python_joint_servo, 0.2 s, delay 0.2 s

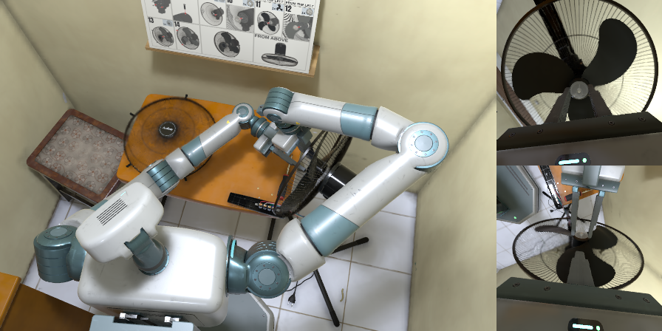R joints 122 52 -110 131 -78 103 22, 443 -343 1097, -2 -38 -93, 79 -57 22, 0. L joints 48 -13 -50 58 -65 76 -96, 473 -343 991, -58 -82 -2, 78 -56 27, 44. Torso joints 721. Base. Camera -163 -246 2259, 43 6 -90, 8 -100 -3
right.servo_j([2.121, 0.908, -1.928, 2.287, -1.353, 1.802, 0.384])
right.gripper.move(0.000)
left.servo_j([0.833, -0.236, -0.870, 1.004, -1.141, 1.327, -1.683])
left.gripper.move(0.044)
torso.move(0.721)
base.move(0.000, 0.000, 0.000)

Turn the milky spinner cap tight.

right.servo_j([2.122, 0.909, -1.928, 2.288, -1.354, 1.802, 0.384])
left.servo_j([0.795, -0.267, -0.787, 1.007, -1.238, 1.374, -2.696])
left.gripper.move(0.040)
